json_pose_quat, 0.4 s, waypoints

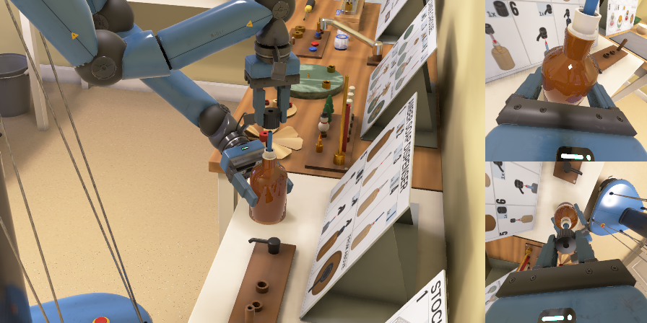R 548 -26 235, 0 0 -100, -93 -38 0, 36. L 553 -30 62, 62 -71 -34, -75 -66 0, 80. Base. Camera 627 -1214 831, -10 86 -51, 99 12 1
{"right": {"position": [0.548, -0.026, 0.235], "rotation": [0.001, -0.831, 0.557, 0.000], "gripper": 0.036}, "left": {"position": [0.553, -0.030, 0.062], "rotation": [0.238, 0.745, -0.338, 0.523], "gripper": 0.080}, "base": [0.000, 0.000, 0.000]}

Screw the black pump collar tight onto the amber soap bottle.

{"right": {"position": [0.549, -0.027, 0.222], "rotation": [0.001, -0.830, 0.558, 0.000], "gripper": 0.030}, "left": {"rotation": [0.237, 0.746, -0.338, 0.523], "gripper": 0.070}}
